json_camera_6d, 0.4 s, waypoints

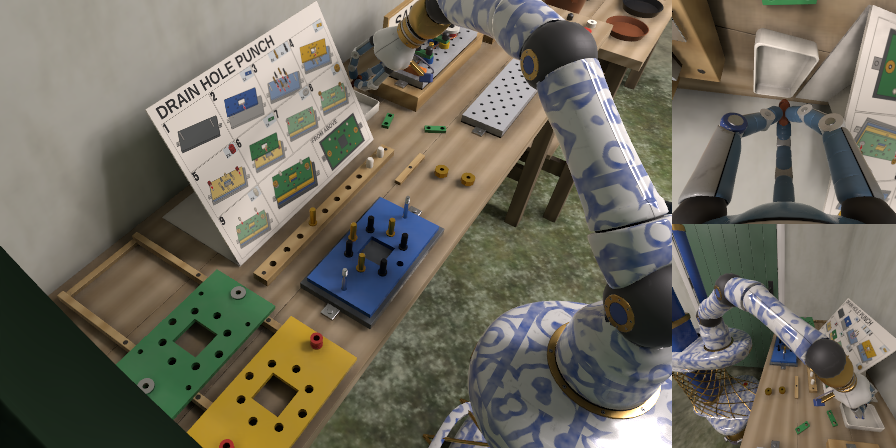R 50 -309 1202, -59 35 72, -67 29 -69, 5, tips 0 -11 146, 9 5 146, -10 5 147. Base. Camera 768, 2 -67 -75
{"arm": {"position": [0.050, -0.309, 1.202], "rotation": [0.452, 0.890, -0.063, -0.667, 0.291, -0.686], "gripper": 0.005, "thumb": [0.000, -0.011, 0.146], "index": [0.009, 0.005, 0.146], "middle": [-0.010, 0.005, 0.147]}, "base": [0.000, 0.000, 0.000]}

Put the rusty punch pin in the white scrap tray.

{"arm": {"position": [0.041, -0.289, 1.232], "rotation": [0.452, 0.890, -0.063, -0.667, 0.290, -0.686], "gripper": 0.000, "thumb": [0.000, 0.002, 0.139], "index": [-0.006, -0.003, 0.137], "middle": [0.006, -0.005, 0.136]}, "base": [0.000, 0.000, 0.000]}
